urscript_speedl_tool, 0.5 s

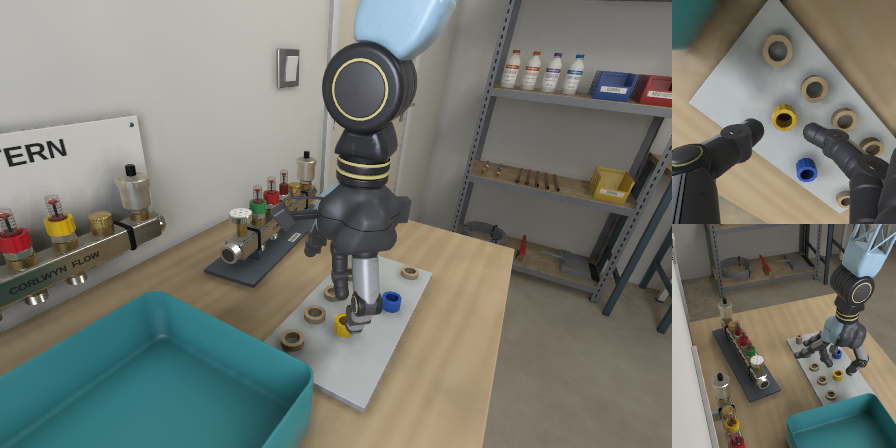R 39 315 389, 0 100 1, -24 -1 97, 40, tips 0 -33 176, 30 122 159, 0 31 178, -30 122 159. Camera 378, 3 45 89, 100 -7 0

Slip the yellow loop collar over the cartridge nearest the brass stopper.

speedl(in_tool([-0.001, 0.001, 0.043, 0.00, 0.00, 0.00]), a=5)
rq_move(186)
set_thumb([0.000, 0.000, 0.000])
set_index([0.000, 0.000, 0.000])
set_middle([0.000, 0.000, 0.000])
set_ring([0.000, 0.000, 0.000])
